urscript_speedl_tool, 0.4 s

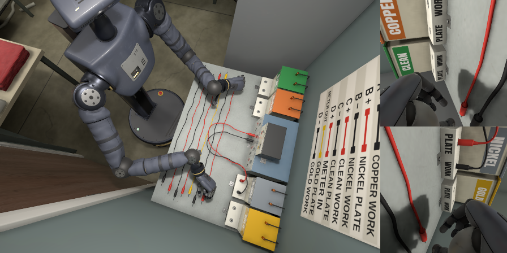R 22 929 -99, -25 58 -77, 95 0 -31, 11, tips 15 28 124, 16 65 125, 6 44 74, -10 40 66, -22 39 59. L 224 930 516, 26 59 77, -95 0 32, 11, tips 15 -28 124, 15 -66 125, 6 -43 74, -10 -40 66, -21 -39 59. Base. Camera 975, -5 97 26, 100 5 0

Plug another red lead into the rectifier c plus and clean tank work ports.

speedl(in_tool([0.000, 0.000, 0.000, 0.00, 0.00, 0.00]), a=5) # right
rq_move(225) # right
set_thumb([0.000, 0.000, 0.000]) # right
set_index([0.000, 0.000, 0.000]) # right
set_middle([0.000, 0.000, 0.000]) # right
set_ring([0.000, 0.000, 0.000]) # right
set_little([0.000, 0.000, 0.000]) # right
speedl(in_tool([0.000, 0.000, 0.000, 0.00, 0.00, 0.00]), a=5) # left
rq_move(225) # left
set_thumb([0.000, 0.000, 0.000]) # left
set_index([0.000, 0.000, 0.000]) # left
set_middle([0.000, 0.000, 0.000]) # left
set_ring([0.000, 0.000, 0.000]) # left
set_little([0.000, 0.000, 0.000]) # left
set_base([0.000, 0.000, 0.000])
